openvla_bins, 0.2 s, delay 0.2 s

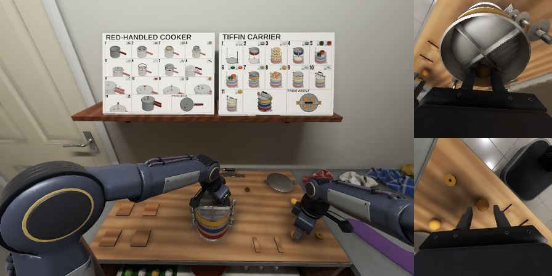R 346 345 558, 0 86 51, -70 36 -61, 47. L 50 242 596, 25 68 69, -69 -37 62, 33. Base. Head 0 31. Camera 653, 0 -86 -51

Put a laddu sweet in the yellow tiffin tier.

128 128 128 128 128 128 110 128 128 128 128 128 128 87 128 128 128 128 128
